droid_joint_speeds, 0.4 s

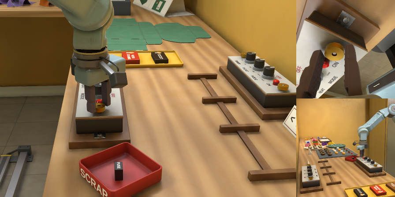R joints 41 34 38 101 -42 62 -143, 549 -125 81, 1 0 -100, -71 -70 -1, 31. Torso joints 432. Camera 571 -777 398, 12 90 -42, 99 -12 3

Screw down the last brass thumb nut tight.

[-0.22, -0.09, -0.28, 0.03, 0.23, -0.08, 1.14, 0.73, 0.000]
